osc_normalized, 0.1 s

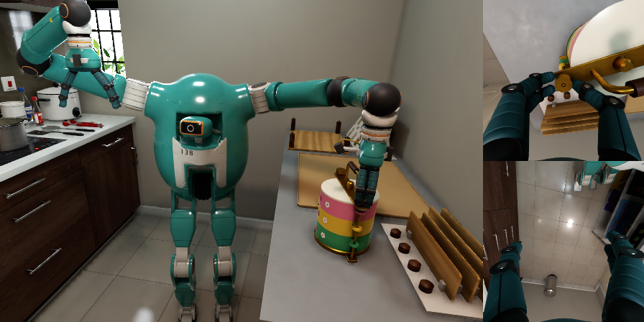R 288 -301 357, 0 0 -100, 0 100 0, 126, tips 0 -75 146, 12 74 147, -12 74 147. L 561 417 187, 0 1 -100, -89 46 0, 25, tips 0 21 146, 12 -21 147, -12 -20 147. Base. Camera 1173 67 519, -93 8 -36, 7 100 3

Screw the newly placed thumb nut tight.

[0.000, 0.000, 0.000, 0.000, 0.000, 0.000, -1.00, 0.000, 0.000, 0.000, 0.000, 0.000, 0.000, 0.000, 0.000, 0.000, 0.000, 0.000, 0.000, 0.000, 0.000, 0.000, 0.69, 0.000, 0.006, 0.000, 0.000, 0.019, 0.000, 0.000, 0.019, 0.000, 0.000, 0.000, 0.000]
